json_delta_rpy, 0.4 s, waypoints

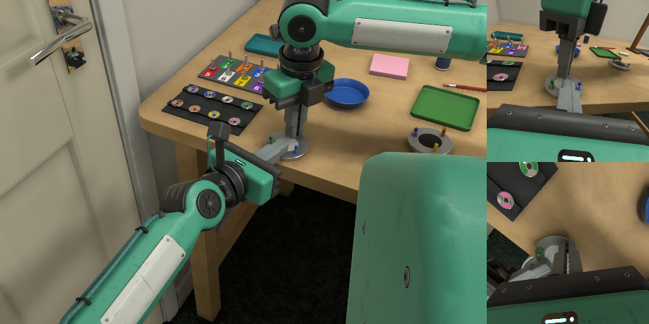R 410 -536 823, 0 0 -100, -46 -89 0, 5. L 409 -480 820, -15 -98 -14, -99 15 0, 0. Camera 146 62 1339, 39 -63 -68, -85 -52 0

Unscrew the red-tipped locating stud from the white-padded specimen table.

{"right": {"position": {"x": 0.0, "y": -1.7, "z": -1.3}, "rotation": {"roll": 0.2, "pitch": 0.1, "yaw": -17.5}, "grip": 0.18}, "left": {"position": {"x": 1.5, "y": -0.4, "z": -10.9}, "rotation": {"roll": 1.7, "pitch": 0.0, "yaw": 0.0}}}
